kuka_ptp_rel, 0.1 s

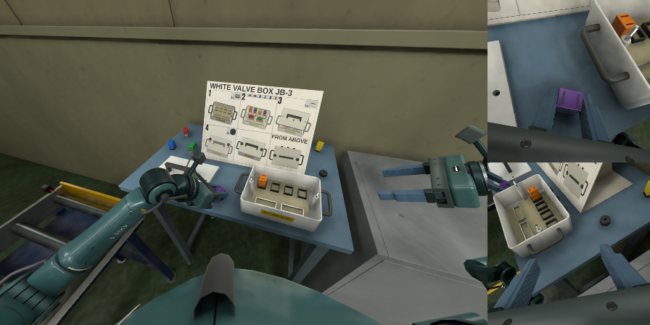R joints 74 119 -81 125 -45 47 -60, 332 -387 144, 54 54 -64, 71 -70 1, 79. L joints 33 31 -45 119 -135 69 4, 451 23 27, 42 -58 -70, -82 -57 -1, 27. Torso joints 406. Base. Head -7 41. Camera 113 -10 441, 75 -9 -66, -12 -99 0

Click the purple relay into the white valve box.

L: PTP_REL {A1 0.64, A2 -0.06, A3 0.25, A4 0.41, A5 0.45, A6 0.83, A7 0.39}
L: GRIP(17.1)
